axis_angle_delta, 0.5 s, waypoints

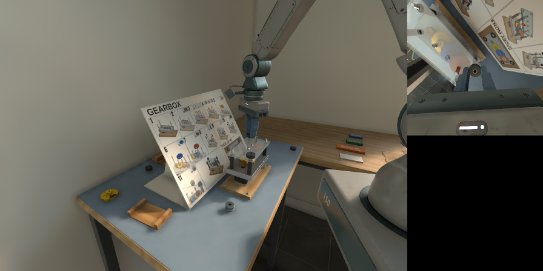R 342 -330 988, 0 0 -100, 57 -82 0, 23. Base. Camera 345 320 1231, 24 -90 -37, -97 -25 -1

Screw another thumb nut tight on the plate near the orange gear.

position: 0.2 -0.2 0.0; rotation: 0.00 0.00 -1.00 71.0; gripper: 0.0
base: 0.0 0.0 0.0
